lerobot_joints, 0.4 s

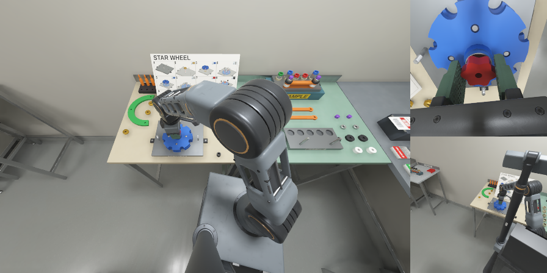R joints -57 26 102 0 52 131, 309 382 91, 0 0 -100, -96 -28 0, 41. Torso joints 478. Base. Head 12 60. Camera 5 180 638, 49 10 -87, 21 -98 0
{"j1.pos": -56.9, "j2.pos": 25.8, "j3.pos": 102.3, "j4.pos": -0.1, "j5.pos": 51.8, "j6.pos": 130.5, "grip.pos": 44, "t1.pos": 477.5, "forward.pos": 0.0, "left.pos": 0.0, "turn_left.pos": 0.0, "pan.pos": 12.0, "tilt.pos": 60.1}

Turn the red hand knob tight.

{"j1.pos": -57.0, "j2.pos": 25.7, "j3.pos": 102.2, "j4.pos": -0.2, "j5.pos": 52.0, "j6.pos": 167.9, "grip.pos": 60, "t1.pos": 477.5, "forward.pos": 0.0, "left.pos": 0.0, "turn_left.pos": 0.0, "pan.pos": 12.0, "tilt.pos": 60.1}
